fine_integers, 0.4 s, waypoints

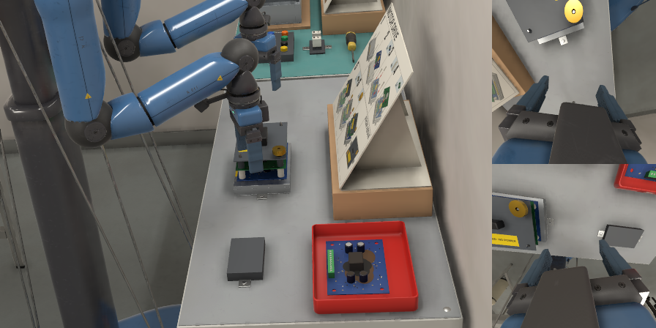R 349 -82 156, 0 0 -100, 34 -94 0, 94. L 334 298 158, 0 0 -100, -90 43 0, 94. Base. Camera 568 -1592 987, -13 86 -49, 99 10 -9
34874,-8160,15579,-30903,-5420,-27,9391,33365,29810,15775,16776,-26546,2,9400,0,0,0

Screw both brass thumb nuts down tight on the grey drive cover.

34922,-8136,15557,-30905,-5411,-24,9391,33456,29873,15649,16773,-26552,0,9400,2,-3,1
